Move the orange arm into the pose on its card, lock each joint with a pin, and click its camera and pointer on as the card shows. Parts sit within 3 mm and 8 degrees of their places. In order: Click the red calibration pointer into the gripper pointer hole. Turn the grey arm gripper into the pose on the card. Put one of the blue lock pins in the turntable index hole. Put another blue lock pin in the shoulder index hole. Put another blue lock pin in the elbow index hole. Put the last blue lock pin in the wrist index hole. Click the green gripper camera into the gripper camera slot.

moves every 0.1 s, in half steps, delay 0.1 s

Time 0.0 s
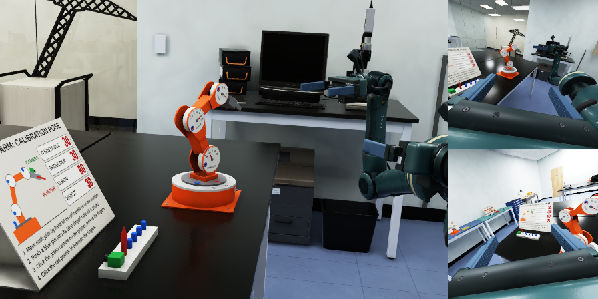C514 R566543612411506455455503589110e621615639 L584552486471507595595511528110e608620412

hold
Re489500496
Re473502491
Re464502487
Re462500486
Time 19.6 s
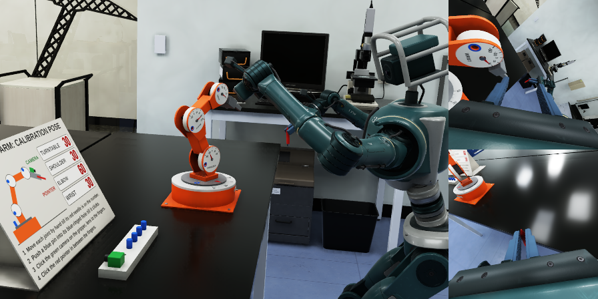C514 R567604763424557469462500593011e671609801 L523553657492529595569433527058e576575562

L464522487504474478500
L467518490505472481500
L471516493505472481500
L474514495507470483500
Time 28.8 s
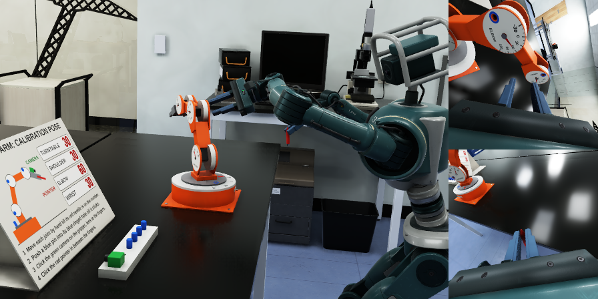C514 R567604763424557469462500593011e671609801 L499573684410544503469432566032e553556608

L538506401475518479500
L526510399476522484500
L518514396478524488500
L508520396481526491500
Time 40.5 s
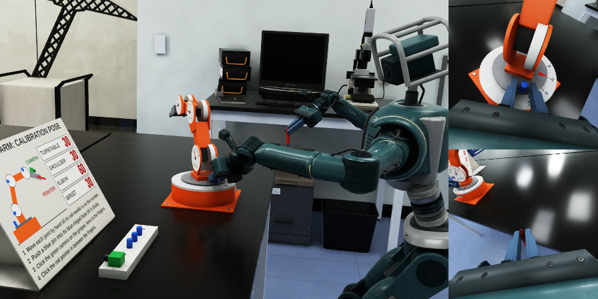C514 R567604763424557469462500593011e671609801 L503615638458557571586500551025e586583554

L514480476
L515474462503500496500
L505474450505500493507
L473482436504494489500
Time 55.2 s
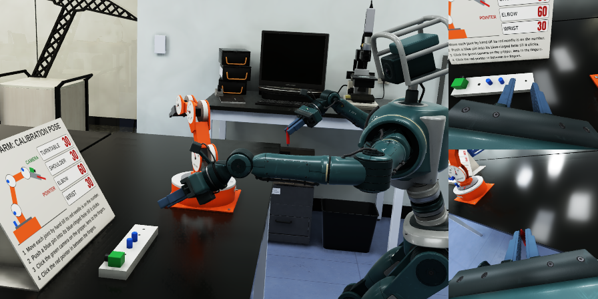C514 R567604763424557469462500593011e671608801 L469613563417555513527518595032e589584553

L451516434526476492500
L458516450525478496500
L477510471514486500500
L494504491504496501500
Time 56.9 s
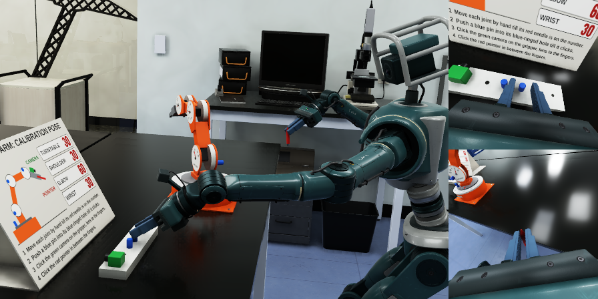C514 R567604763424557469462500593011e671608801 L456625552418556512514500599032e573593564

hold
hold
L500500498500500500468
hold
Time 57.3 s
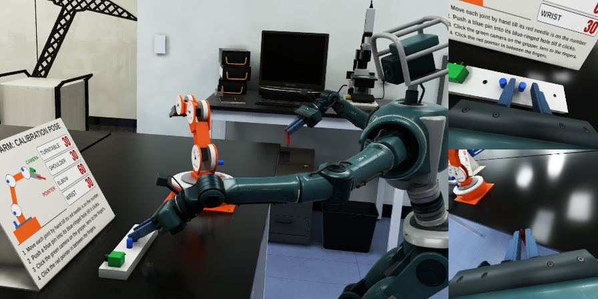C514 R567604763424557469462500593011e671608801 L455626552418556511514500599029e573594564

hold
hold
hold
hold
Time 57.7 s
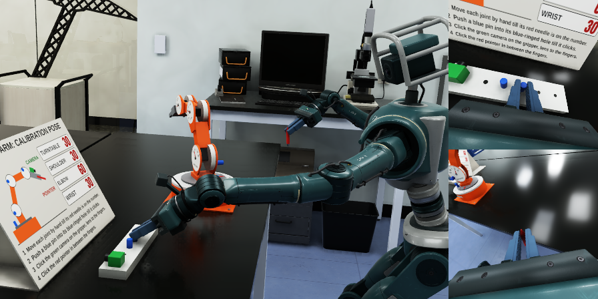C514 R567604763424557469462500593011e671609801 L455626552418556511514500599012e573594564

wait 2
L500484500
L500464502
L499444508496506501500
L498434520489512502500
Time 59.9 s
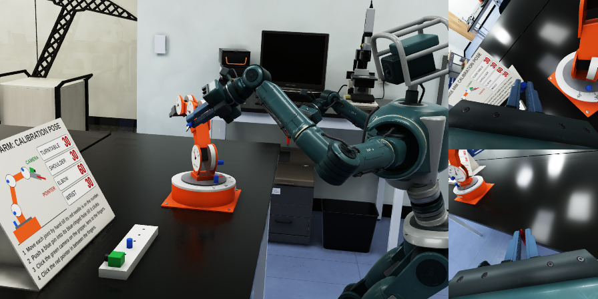C514 R567604763424557469462500593011e671609801 L488569618422558521562571534012e574581563

L557492589479526515500
L551498590479528515500e490494508
L541504589481528517500
L535506589482528519500
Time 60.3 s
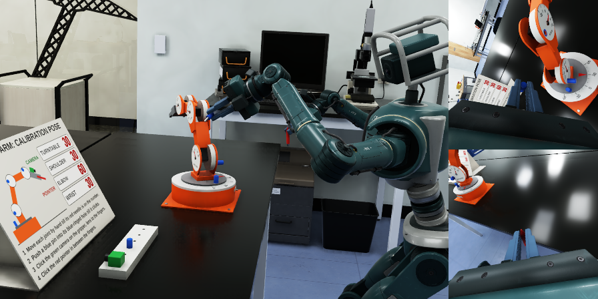C514 R567604763424557469462500593011e671608801 L500568637420552528557582509012e571580565

L528510584482526519500
L523510579482526521500
L516508570484526522500
L509508563486524522500
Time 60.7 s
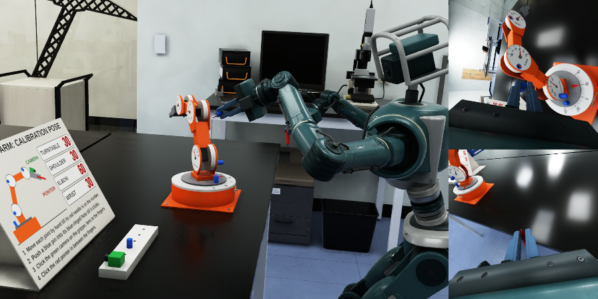C514 R567604763424557469462500593011e671608801 L505570656419543539540590485012e566581570

L505508554486524524500
L501504541485524526500
L499500528487524528500
L497500516489522527500
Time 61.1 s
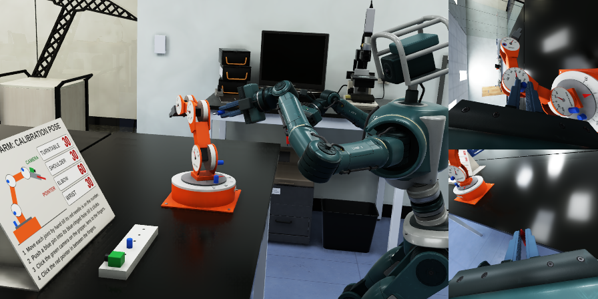C514 R567604763424557469462500593011e671608801 L505571665419531550517594470012e566583571

L497500508493512515500
hold
hold
L500500498500500500500
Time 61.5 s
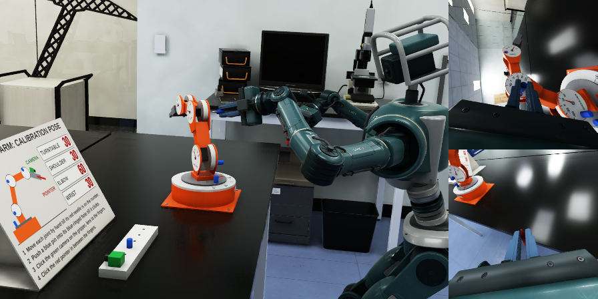C514 R567604763424557469462500593011e671608801 L505571665419528552512594468012e566584570

hold
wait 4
L498500500
L492498499
L490498498
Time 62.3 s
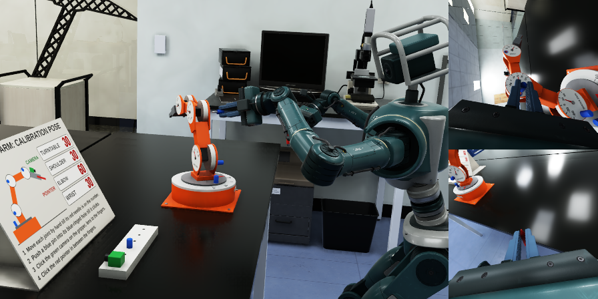C514 R567604763424557469462500593011e671608801 L504571665419528552512594468012e567584570

L491498496
L491500496
L489500494
L489500494
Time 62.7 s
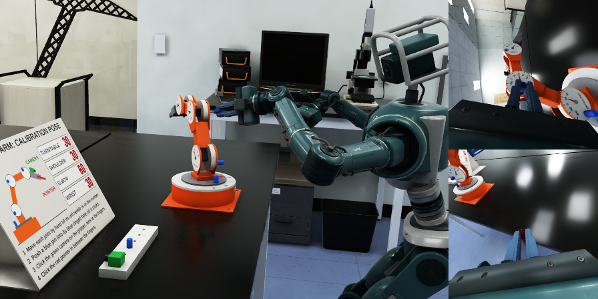C514 R567604763424557469462500593011e671608801 L502571664420528552512594468012e567584569

L489500496
L489500496
L489500496
L489500496
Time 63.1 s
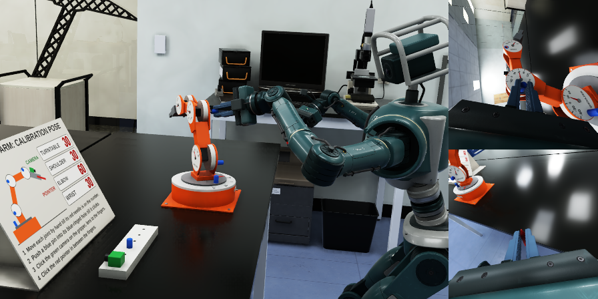C514 R567604763424557469462499593011e671608801 L500571663420528552512594468012e567584569

hold
L492500499
hold
hold
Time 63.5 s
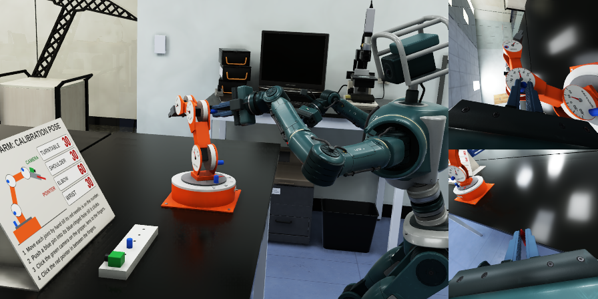C514 R567604763424557469462499593011e671608801 L500570663420528552512594468012e567584569

L492500499
L489500496
L485502495500498502500
hold
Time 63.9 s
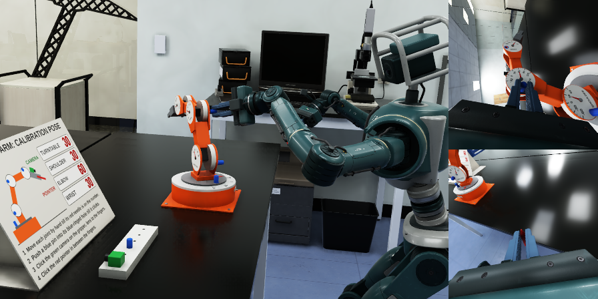C514 R567604763424557469462499593011e671608801 L499570663420528552512594468012e567584569

L492500499500498500500
hold
hold
L498502500500500500500
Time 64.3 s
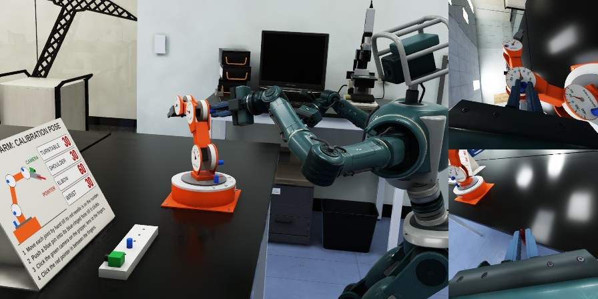C514 R567604763424557469462499593011e671608801 L498570663419528552512594468012e567584570

hold
hold
hold
L500500500
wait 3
L500500500500500500514
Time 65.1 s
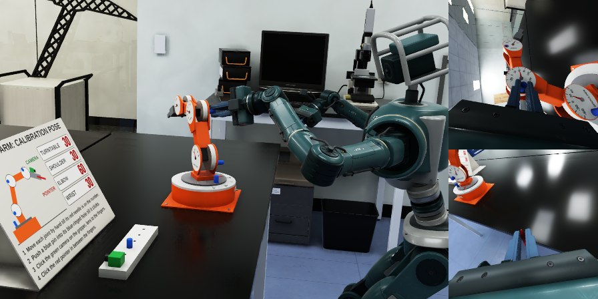C514 R567604763424557469462500593011e671608801 L498571663419528552512594468012e567584569

L500500500500500500513
hold
hold
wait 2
L510496492500498500500
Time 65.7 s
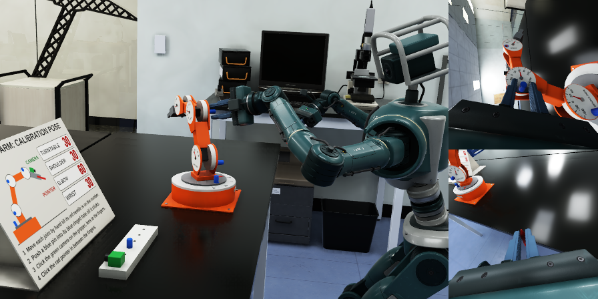C514 R567604763424557469462500593011e671608801 L498571663419528552512594468025e567584569

L520492481502498500500
L527486474505498495500
L529482473509498485507
L519476471512496478500
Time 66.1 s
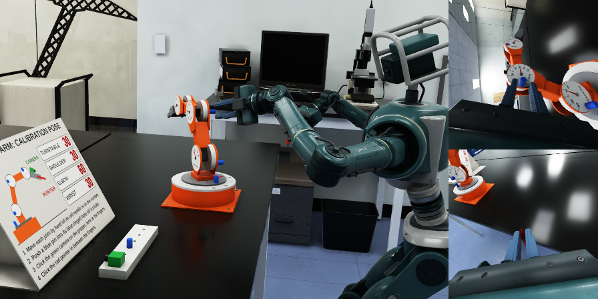C514 R567604763424557469462500593011e671608801 L503568658420530552516594471025e571583565

L505468470517494473500
L488456465517492471500
L476444461517492471500
L472438461519494471500
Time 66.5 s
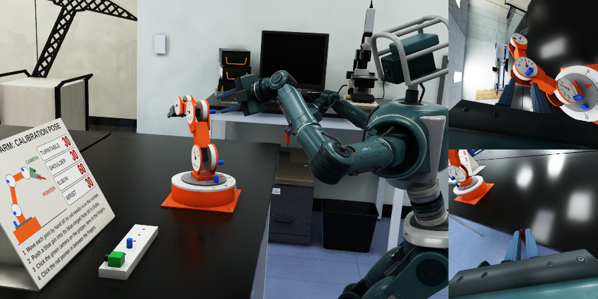C514 R567604763424557469462500593011e671608801 L503560651424540552536592483032e570580567

L474442465519494473500
L483464481511496484500
hold
hold
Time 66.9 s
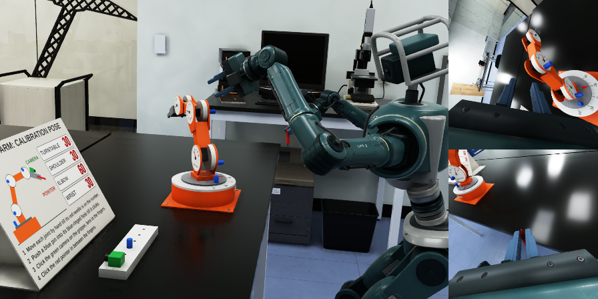C514 R567604763424557469462500593011e671608801 L498550645429546554551586494032e566577570

L500500498
hold
hold
B504500503
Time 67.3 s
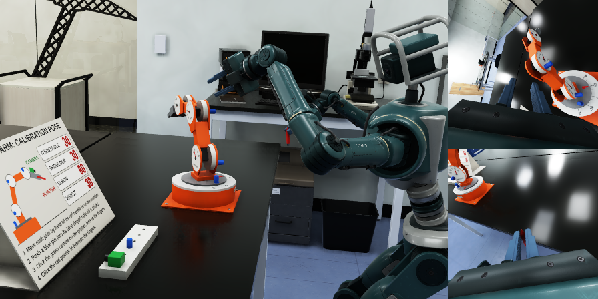C514 R567604763424557469462500593011e671608801 L498550645429546554551586494032e567577570

B514502511
B527504522
B540506533
B550508541
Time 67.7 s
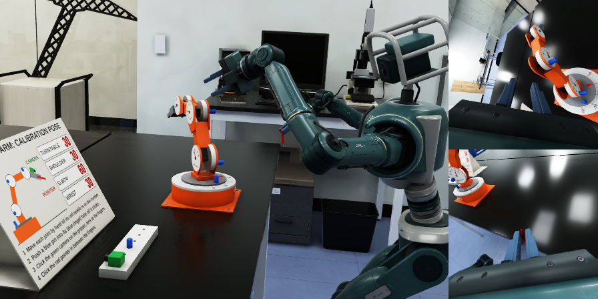C514 R555604761425557466458499591011e652608804 L492550640426545550551586497032e563577567

B556509545
B558510547
B554509544
B547508539
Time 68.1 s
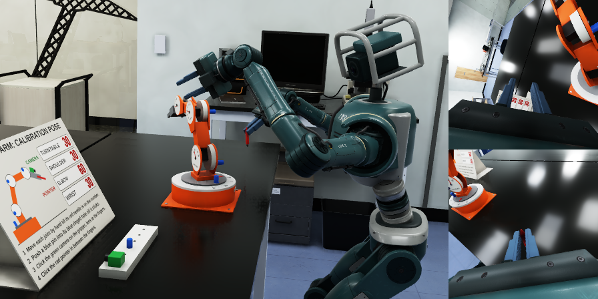C514 R518604751431558456446500584011e608608807 L473550622420546540551586504032e553577560

B536506530
B524504520
B510501509
hold
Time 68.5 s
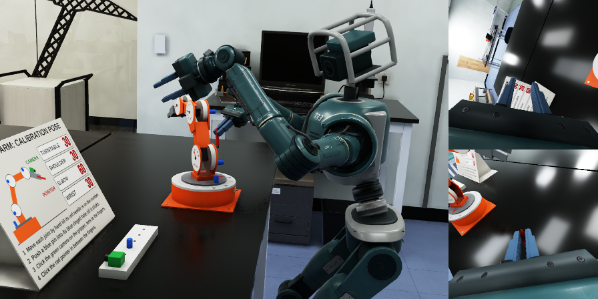C514 R498604742435558450439500579011e588608807 L463550610417546533551586508032e549577556

hold
hold
hold
hold
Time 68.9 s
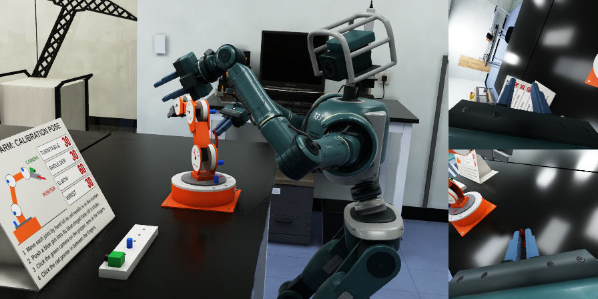C514 R499604742435557450439499579011e589608807 L464550610417546533551586508032e550577556

hold
L499520475509492495500
L496540452520486490500
L496550438526484488500
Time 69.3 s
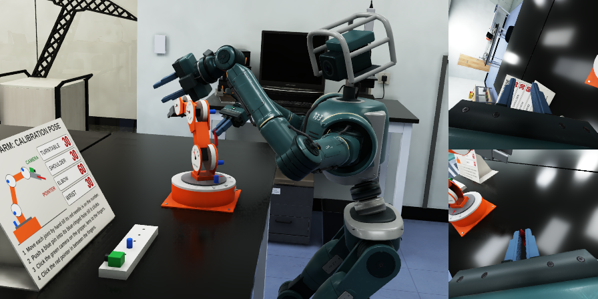C514 R499604742435557450439500579011e589608807 L463553607417546532552584514032e553579554

L495552436526484488500
L495552436527484486500
L495552436527484486500
L496554434527484486500
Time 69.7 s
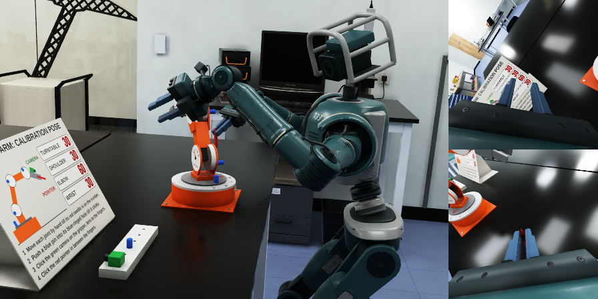C514 R498604742435557450439500579011e589608807 L462564593418548531557573537032e563582549

L496554434527484486500
L495554436525482485500
L497558437525482485500
L498560435525484485500
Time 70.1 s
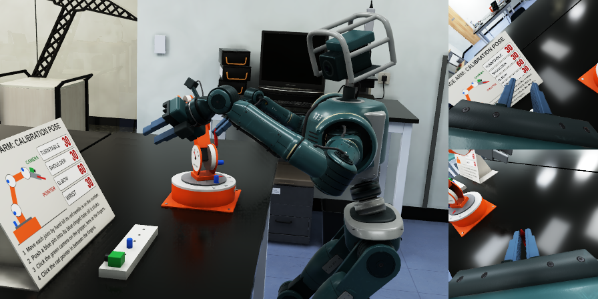C514 R498604742435557450439500579011e589608807 L461578576420551531558555561032e571582546

L499562433525482485500
L499564433525482485500
L499566433527482486500
L500568431527484486500
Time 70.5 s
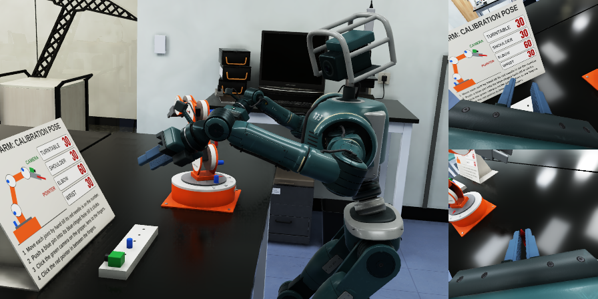C514 R499604742435557450439500579011e589608807 L461590563421553531554537575032e576582545

L500568431526484488500
L499570433526482488500
L497570437526482488500
L497564450524486487500
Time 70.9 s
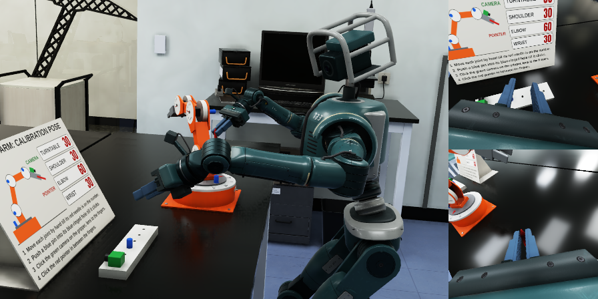C514 R499604742435557450439500579011e589608807 L460607546423555532545512589032e575583545

L496554463521488488500
L498530481512492493500
L501510494
L501500498
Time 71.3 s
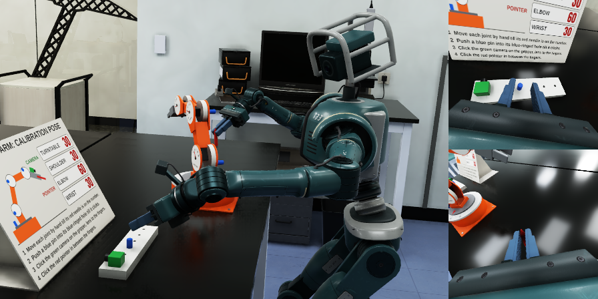C514 R498604742435558450439500579011e589608807 L460615541424556533540500592032e573585546

hold
hold
hold
L489518504
L480538506500498500500
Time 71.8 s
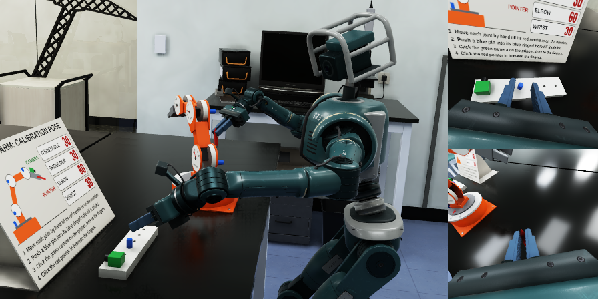C514 R499604742435557450439499579011e589608807 L459616541424556533540500592032e572586546

L480542506
L485534504
L488528506
L491524505
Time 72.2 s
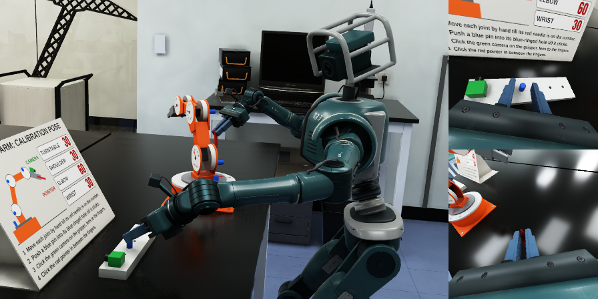C514 R499604742435557450439500579011e589608807 L455624542424556532539500592032e568588547

L495514502
hold
hold
L500500500500500500468
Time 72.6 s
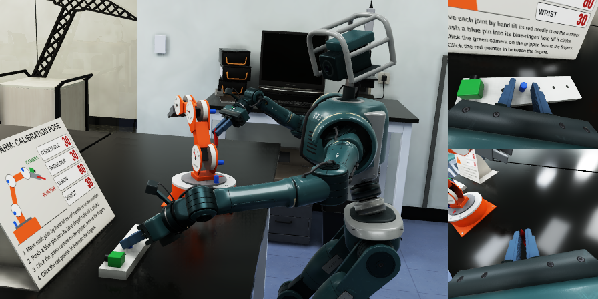C514 R499604742435557450439500579011e589608807 L454626543424556532539500592032e567589548

hold
hold
hold
hold
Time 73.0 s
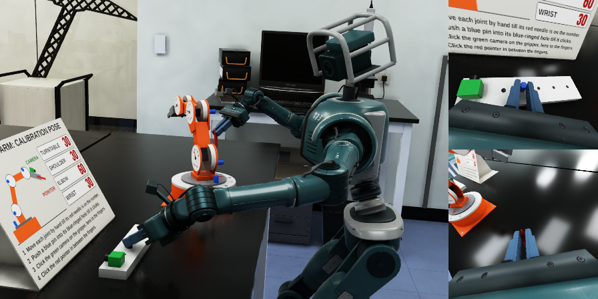C514 R499604742435557450439500579011e589608807 L454626543424556532539500592012e567589548

hold
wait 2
L500484500
L499466502
L498454508504506502500
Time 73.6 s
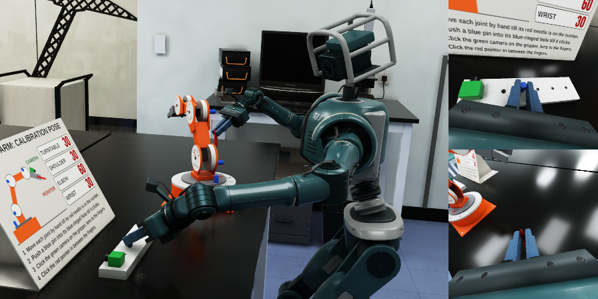C514 R498604742435557450439500579011e589608807 L454622543424556532539500592012e568588548

L497450521507514503500
L490446548500522504500
L489444574491528505500e480488504
L492440587483528503500
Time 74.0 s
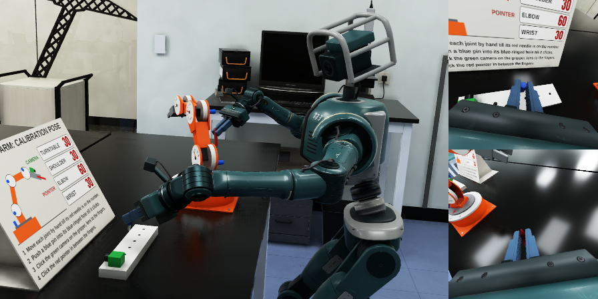C514 R498604742435557450439500579011e589608807 L452609555429554545555504583012e564587549

L496438587477526502500
L501440587475522501500
L505440587474522503500
L511438585473522505500
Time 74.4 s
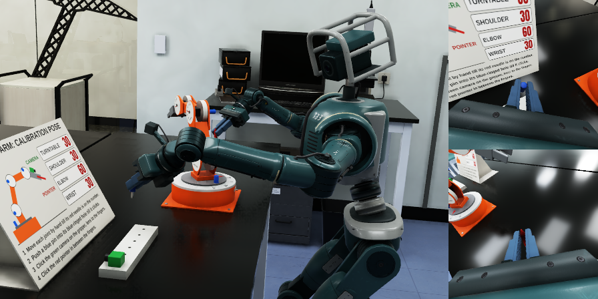C514 R498604742435558450439500579011e589608807 L453597572435561545567519572012e560584550

L513438584474520508500
L518438584474520508500
L520440583474520508500
L522440584473520509500
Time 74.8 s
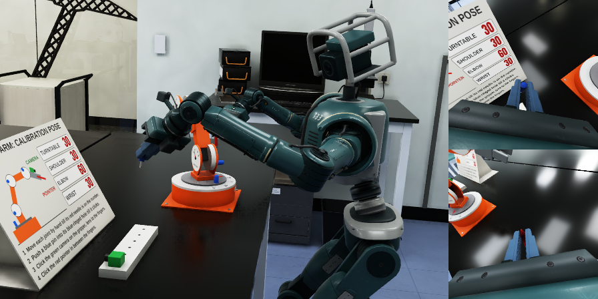C514 R498604742435557450439500579011e589608807 L457584591438567541575536555012e556581552

L524440585473520509500
L528440584475520510500
L528442584476520513500
L530444585475520515500e468470525
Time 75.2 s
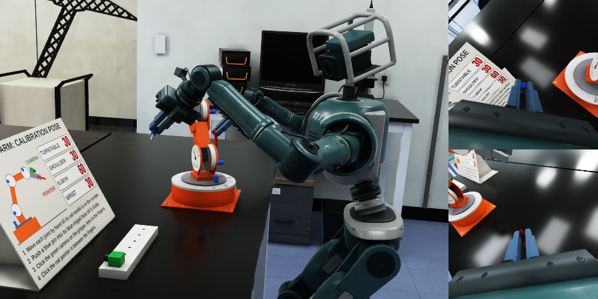C514 R498604742435557450439499579011e589608807 L463571610438569537578552534012e548577557

L532446586475520515500e469464527
L536450588475520515500
L537452589477520516500
L537456591477520516500
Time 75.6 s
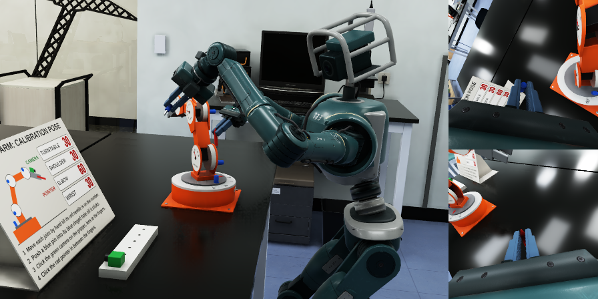C514 R498604742435557450439500579011e589608807 L471559629435568533575566511012e541569564

L537460591478522518500
L538466593477522520500
L539472594479520521500
L539478596479520521500
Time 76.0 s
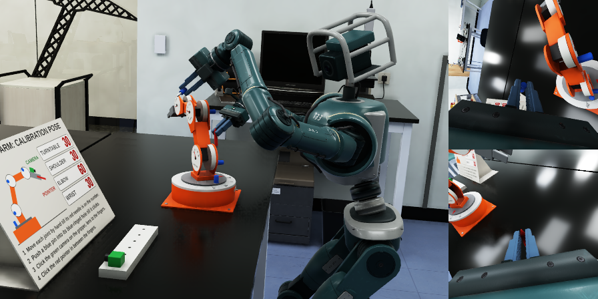C514 R498604742435558450439499579011e589608807 L479552650430564532564576487012e533561574

L537486599481522522500
L536496601481522522500e479466554
L535506603482520525500
L530518601484520524500
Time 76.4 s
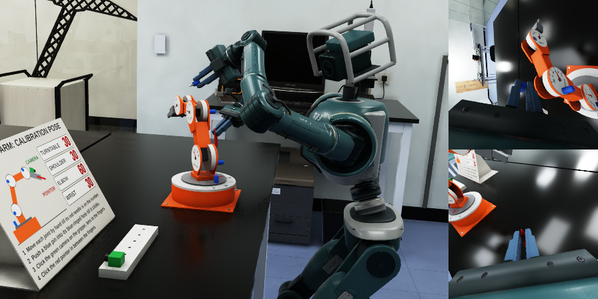C514 R499604742435557450439499579011e588608807 L487551672425556534546582466012e528554587

L523530600485520522500
L514542595485518522500
L508552590486516520500
L499554572490514513500
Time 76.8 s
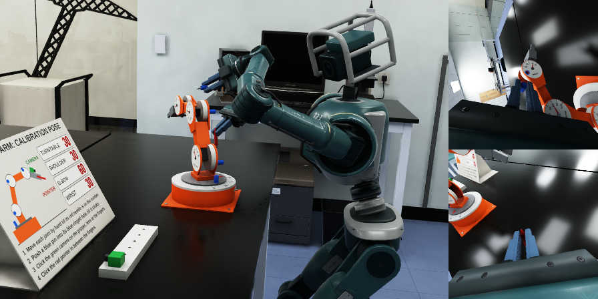C514 R499604742435558450439499579011e588608807 L491560693421548539527583451012e522553601

L491550551493510506500
L492530525496506503500
hold
hold
